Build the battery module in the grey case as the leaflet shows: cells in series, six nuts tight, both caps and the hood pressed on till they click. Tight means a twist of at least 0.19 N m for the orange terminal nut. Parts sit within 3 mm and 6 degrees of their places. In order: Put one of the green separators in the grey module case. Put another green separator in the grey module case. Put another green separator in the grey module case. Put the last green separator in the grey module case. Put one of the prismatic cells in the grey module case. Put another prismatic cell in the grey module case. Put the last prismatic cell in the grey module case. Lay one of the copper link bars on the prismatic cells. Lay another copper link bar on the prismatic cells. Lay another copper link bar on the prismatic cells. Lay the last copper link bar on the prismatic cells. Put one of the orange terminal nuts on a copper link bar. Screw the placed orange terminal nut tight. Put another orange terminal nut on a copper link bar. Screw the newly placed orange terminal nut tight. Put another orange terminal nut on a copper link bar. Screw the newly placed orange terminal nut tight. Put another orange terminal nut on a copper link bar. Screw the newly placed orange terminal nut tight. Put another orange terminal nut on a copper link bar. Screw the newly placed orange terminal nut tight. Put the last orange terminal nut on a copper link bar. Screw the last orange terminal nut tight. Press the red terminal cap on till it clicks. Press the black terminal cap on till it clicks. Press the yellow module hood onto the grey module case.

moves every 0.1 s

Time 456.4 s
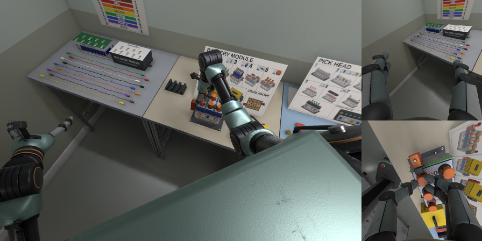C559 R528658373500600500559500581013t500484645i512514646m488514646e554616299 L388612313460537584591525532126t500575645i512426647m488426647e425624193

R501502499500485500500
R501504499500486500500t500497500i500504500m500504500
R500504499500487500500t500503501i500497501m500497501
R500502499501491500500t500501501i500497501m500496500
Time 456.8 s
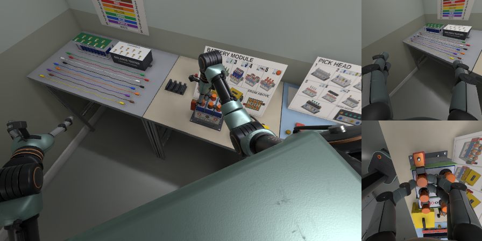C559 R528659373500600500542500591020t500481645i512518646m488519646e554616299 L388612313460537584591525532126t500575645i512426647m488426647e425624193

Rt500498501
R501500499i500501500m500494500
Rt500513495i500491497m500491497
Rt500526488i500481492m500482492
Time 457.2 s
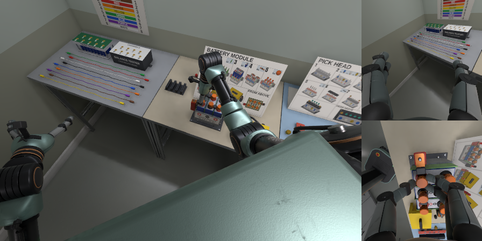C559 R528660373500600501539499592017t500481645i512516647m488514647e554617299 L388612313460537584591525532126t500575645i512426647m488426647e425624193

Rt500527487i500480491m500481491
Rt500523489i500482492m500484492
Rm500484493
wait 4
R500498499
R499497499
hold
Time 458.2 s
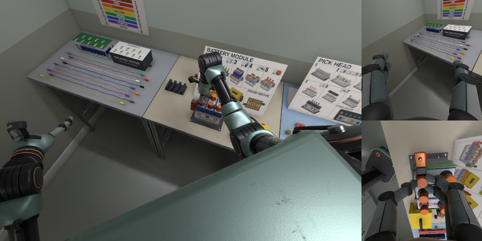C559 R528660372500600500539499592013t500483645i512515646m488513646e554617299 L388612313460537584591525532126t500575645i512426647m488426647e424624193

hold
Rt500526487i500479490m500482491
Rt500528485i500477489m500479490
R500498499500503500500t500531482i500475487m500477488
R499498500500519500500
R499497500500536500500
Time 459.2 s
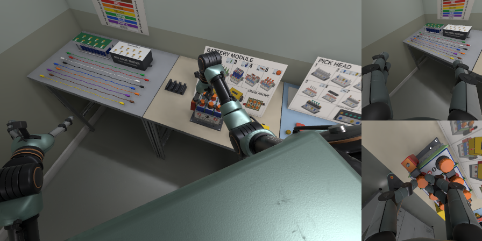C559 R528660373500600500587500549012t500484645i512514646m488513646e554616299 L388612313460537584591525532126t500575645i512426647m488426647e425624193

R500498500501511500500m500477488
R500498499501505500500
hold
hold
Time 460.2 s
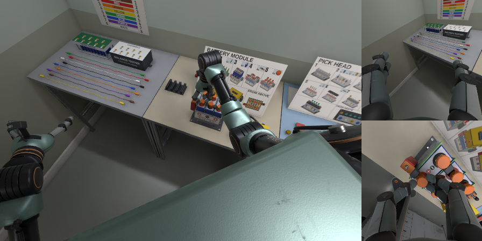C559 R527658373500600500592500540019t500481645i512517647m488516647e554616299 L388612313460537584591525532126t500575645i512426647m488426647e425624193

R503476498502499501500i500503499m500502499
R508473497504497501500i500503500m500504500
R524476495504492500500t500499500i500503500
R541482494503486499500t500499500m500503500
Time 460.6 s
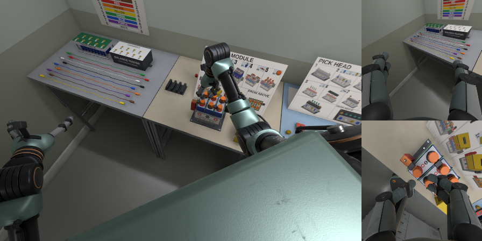C559 R534648372500600505588498547024t500479645i512520646m488520646e560616299 L389612313460537584591525532126t500575645i512426647m488426647e425624193

R554487494500481499500m500502500
R560490493496478499500
R562491493495477499500t500499500
R560492493496478499500
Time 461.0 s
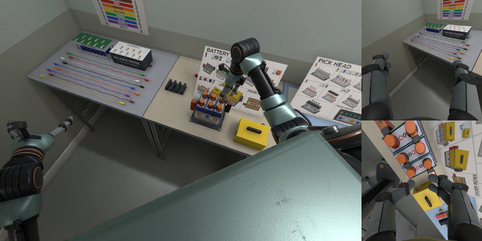C559 R558644369500600501570499572027t500478645i512521646m488521646e584609298 L388612313460537584591525532126t500575645i512426647m488426647e424624193

R555493493498480500500
R548494493499483500500
R537495494500487500500
R525496495500491500500
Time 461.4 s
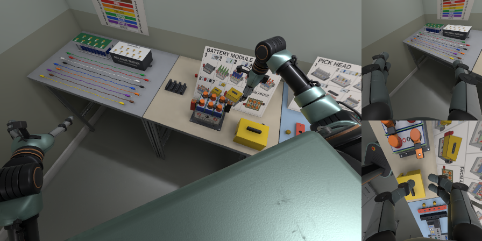C559 R576642367500600500552500586027t500477645i512521646m488521646e605595295 L388612313460537584591525532126t500575645i512426647m488426647e424624193

R512497497500495500500
hold
hold
R499499499
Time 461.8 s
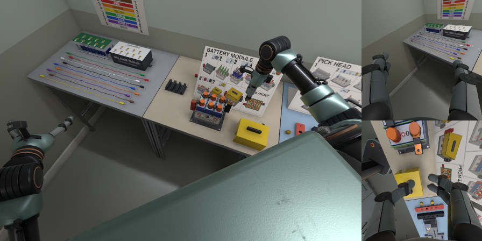C559 R578642367500600500549500587027t500477645i512521646m488521646e609592294 L388612314460537584591525532126t500575645i512426647m488426647e424624193

hold
hold
R500499498
R500499498
R500499498
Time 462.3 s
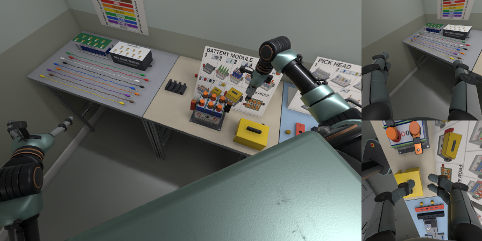C559 R578642367500600500549500587027t500477645i512521646m488521646e609592294 L388612313460537584591525532126t500575645i512426647m488426647e424624193

hold
hold
B502500501
B509502504
B519504509
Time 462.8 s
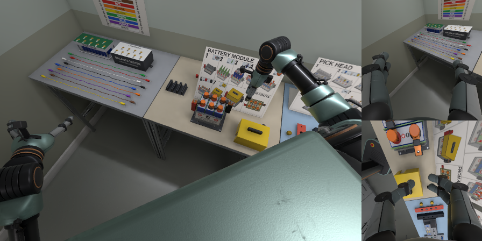C559 R578642367500600501549500587027t500477645i512521646m488521646e608592294 L388611314460536584591526532126t500575645i512426647m488426647e424624194

B529506513
B539508517
B548510521
B554511525
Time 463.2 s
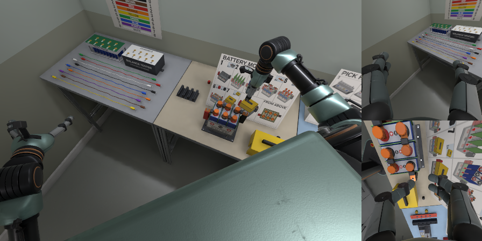C559 R578642367500600500549500587027t500477645i512521646m488521646e610592291 L388612314460537584591525532126t500575645i512426647m488426647e425624192

B559513528
B564514529
B565514529
B566514530
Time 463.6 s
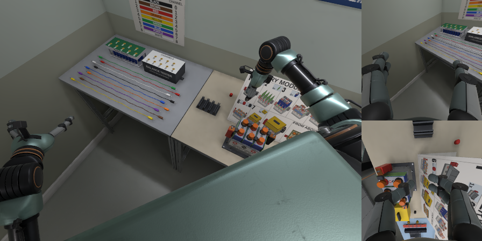C559 R578642367500600500549500587027t500477645i512521646m488521646e611592289 L388612314460537584591525532126t500575645i512426647m488426647e426624191

B564515530
B562514529
B559513527
B553511524
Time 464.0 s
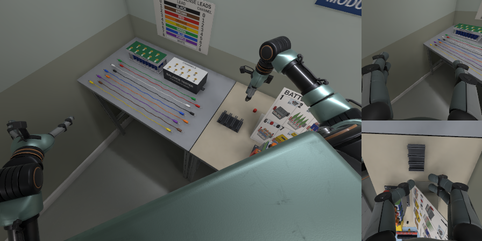C559 R579642366500600500549500587027t500477645i512521646m488521646e612592289 L389612313460537584591525532126t500575645i512426647m488426647e426624191

B547510522
B538508518
B529506513
R502498495 B520504509
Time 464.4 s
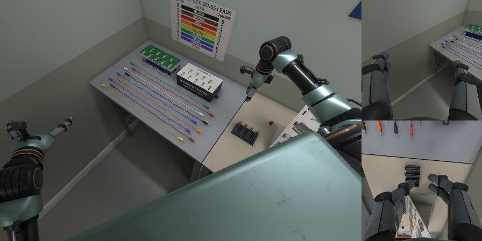C559 R579642366500600500549500587027t500477645i512521646m488521646e611591291 L389612313460537584591525532126t500575645i512426647m488426647e426624191

B509502504
hold
hold
hold
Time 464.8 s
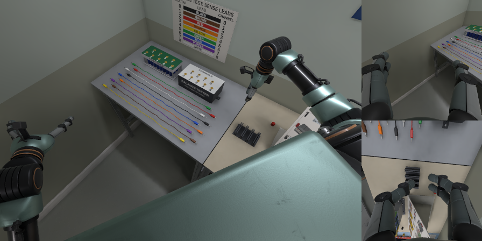C559 R578642366500600500549500587027t500477645i512521646m488521646e609591294 L388611313460537584591525532126t500575645i512426647m488426647e424624193

hold
hold
hold
hold
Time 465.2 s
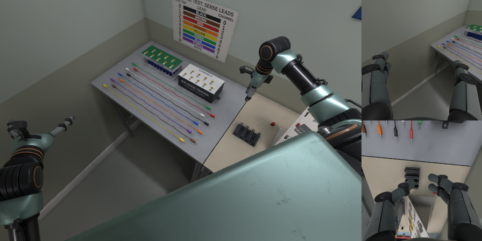C559 R578642367500600500549500587027t500477645i512521646m488521646e609592293 L388612314460537584591525532126t500575645i512426647m488426647e425624193

hold
hold
hold
R508505498
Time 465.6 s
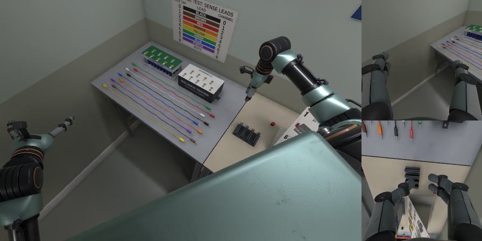C559 R578642367500600500549500587027t500477645i512521646m488521646e609592294 L388612313460537584591525532126t500575645i512426647m488426647e424624194

R517513497499500499500
R528522495499500498500
R536527494499500498500
R542531493499500498500
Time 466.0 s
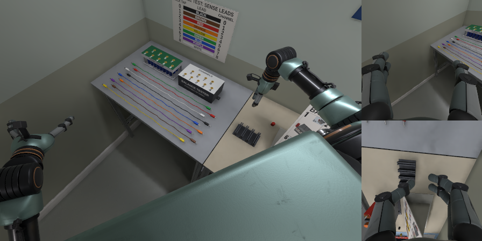C559 R591652365502600498549500587027t500477645i512521646m488521646e613589290 L388612313460537584591525532126t500575645i512426647m488426647e424624193

R544533493499500497500
R544534493499500497500
R545535493499500497500
R545535493499500497500
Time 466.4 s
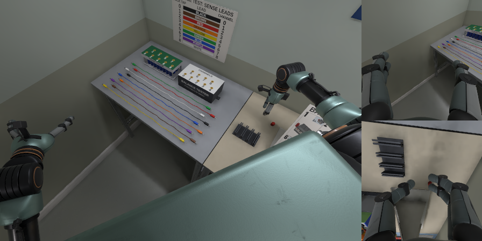C559 R610667362506600496549500587027t500477645i512521646m488521646e614589288 L388612314460537584591525532126t500575645i512426647m488426647e424624193

R544534493499500497500
R541531494499500497500
R535526494499500497500
R525519495
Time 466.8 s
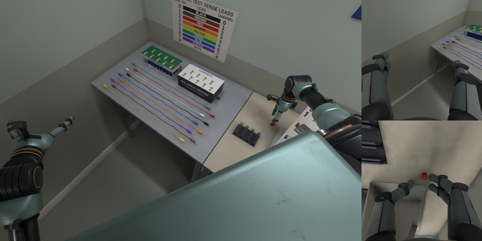C559 R627680360509599494549501587027t500477645i512521646m488521646e609594289 L388612314460537584591525532126t500575645i512426647m488426647e424624193

R517513496
R508506498
R503501499
hold
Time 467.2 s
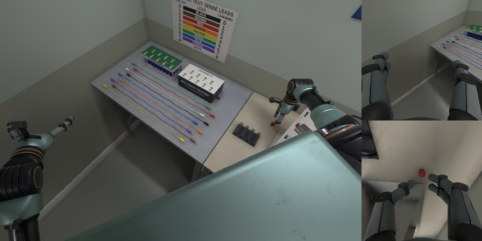C559 R630683360510599494549500587027t500477645i512521646m488521646e607596291 L388612314460537584591525532126t500575645i512426647m488426647e424624193

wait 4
R499498499
hold
R499498499
hold
hold
R499503498
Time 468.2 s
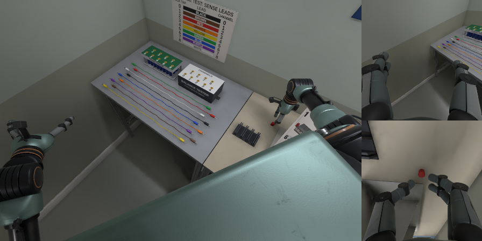C559 R630683360510599494549500587027t500477645i512521646m488521646e607596291 L388612314460537584591525532126t500575645i512426647m488426647e424624193

R499508498500500499500
R499513497
R499515497
R500515498
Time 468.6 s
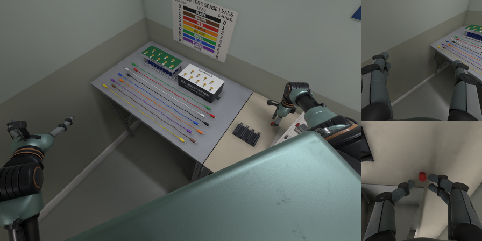C559 R630689359511599494549500587027t500477645i512521646m488521646e604598292 L388612314460537584591525532126t500575645i512426647m488426647e424624193

R500514499t500503500i500496500m500496500
R500510499t500504500
R499507499i500496500m500496500
Rt500504500i500496500m500495500
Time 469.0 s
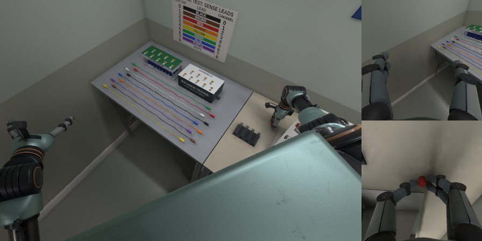C559 R630694359511599494549500587020t500481645i512517646m488518646e600600295 L388612313460537584591525532126t500575645i512426647m488426647e424624193

Rt500504500i500496500
Rt500504500i500496500m500495500
Rt500504500i500496500m500495500
Rt500502500i500496500m500495500
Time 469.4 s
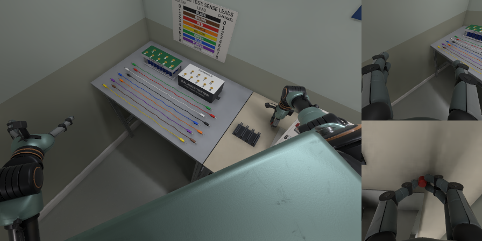C559 R630694359511599494549500587012t500484645i512513647m488513647e600600295 L388612313460537584591525532126t500575645i512426647m488426647e424624193

Rt500499500i500495500m500501500
Rt500502499i500499499m500497499
Rt500509497i500496498m500493497
Rt500513495i500494497m500491496
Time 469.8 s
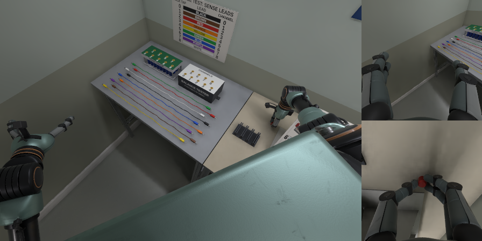C559 R630694359511599494549500587010t500485645i512512646m488512647e600600295 L388612313460537584591525532126t500575645i512426647m488426647e424624193

Rt500511496m500492497
R499498499i500493497m500491497
R499492499
R497485499
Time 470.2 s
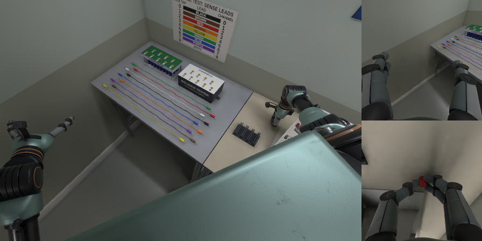C559 R630692359511599494549500587009t500486645i512512646m488512647e601600295 L388612313460537584591525532126t500575645i512426647m488426647e424624193

R490478500500497501500
R481474500501494502500
R470471501501491502500t500510496
R460469501501488502500t500512495i500492497m500490496
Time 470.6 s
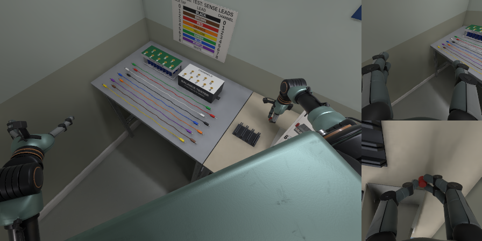C559 R620681361510599496540499591009t500486645i512512646m488512647e608597288 L388612314460537584591525532126t500575645i512426647m488426647e424624194

R454468503501487503500t500513494i500490496m500489495
R451468504501486503500t500514494m500488495
R451469504501486503500
R451469503501486502500
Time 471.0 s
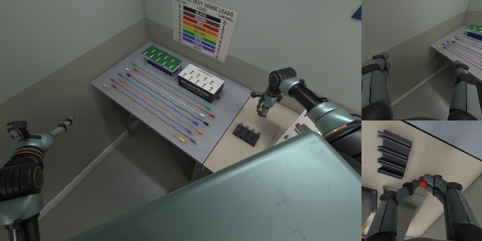C559 R601669362507600500521499598008t500486645i512511646m488512646e612594286 L388612314460537584591525532126t500575645i512426647m488426647e424624194

R452470503501487502500
R450469504501486503500t500511495i500492497m500490496
R450469504501486502500t500513495i500491497m500489496
R450470504502486502500t500509497i500493498m500492497
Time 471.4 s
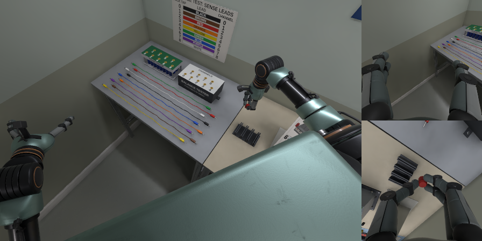C559 R580656365504600503501497600009t500486645i512511646m488512647e607597288 L388612314460537584591525532126t500575645i512426647m488426647e424624194

R450470504502486502500
R452471503502486502500t500509496
R456473502502487501500
R462477502502489501500
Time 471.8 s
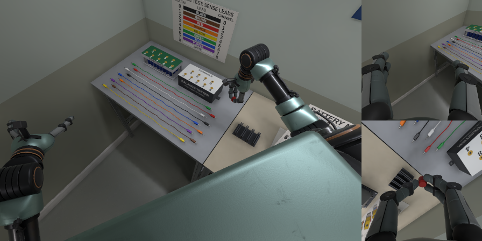C559 R561645366501600506482494598009t500486645i512511646m488512647e596605293 L388612313460537584591525532126t500575645i512426647m488426647e425624193

R470482502501492501500
R479487501501494500500
R490493500
R497497499500499500500
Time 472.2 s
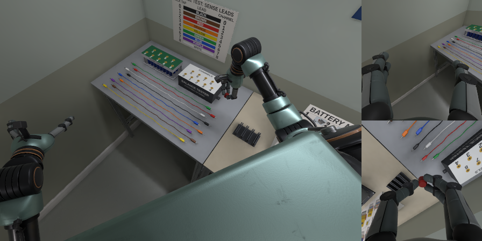C559 R553641367501600508475493597009t500486645i512511646m488512647e587609296 L388612313460537584591525532126t500575645i512426647m488426647e425624193

hold
hold
hold
hold
R500500499
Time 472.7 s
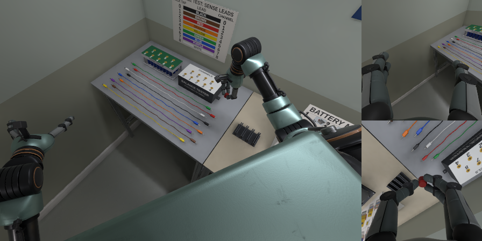C559 R553641367500600507475493597009t500486645i512511646m488512647e587609296 L388612313460537584591525532126t500575645i512426647m488426647e424624193

hold
hold
hold
B498499498
B491497492
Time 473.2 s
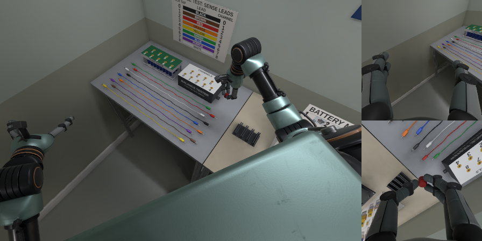C559 R554641367500600507475493597009t500486645i512511646m488512647e587609296 L389612313460537584591525532126t500575645i512426647m488426647e425624193

R501499498 B480494483
B470491474
B460488465
B451485457
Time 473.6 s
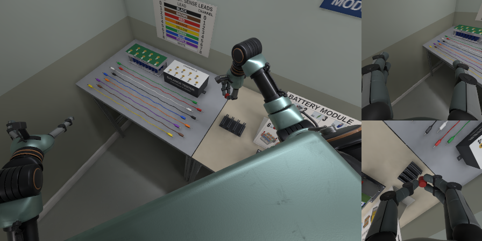C559 R554641366500600507475493597009t500486645i512511646m488512647e586609297 L389612312460537584591525532126t500575645i512426647m488426647e424624192

B445483452
B438482446
B436482444
B432481441
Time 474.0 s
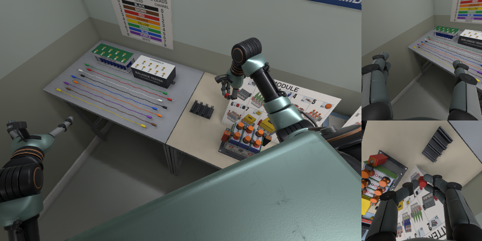C559 R553641367500600507475493597009t500486645i512511646m488512647e583609299 L388612313460537584591525532126t500575645i512426647m488426647e422624193

B432481440
B433482441
B437483445
B442483449
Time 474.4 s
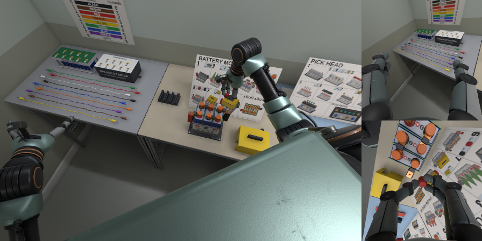C559 R553641367500600507475493597009t500486645i512511646m488512647e583609300 L388611314460537584591526532126t500575645i512426647m488426647e422624195

B449485455
B457487461
B466490469
B476492478
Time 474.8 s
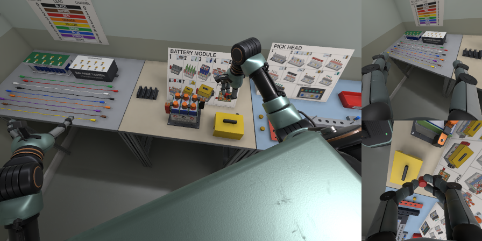C559 R553641368500600507475493597009t500486645i512511646m488512647e584609299 L388611314460537584591525532126t500575645i512426647m488426647e423624195

B486495487
hold
hold
hold
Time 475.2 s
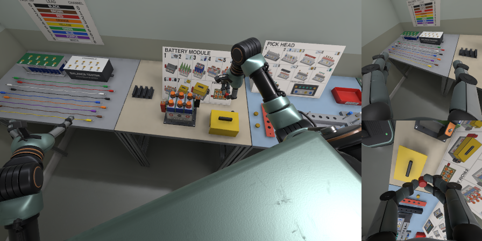C559 R553641367500600507475493597009t500486645i512511646m488512647e587609296 L388612314460537584591525532126t500575645i512426647m488426647e424624194

hold
hold
hold
hold
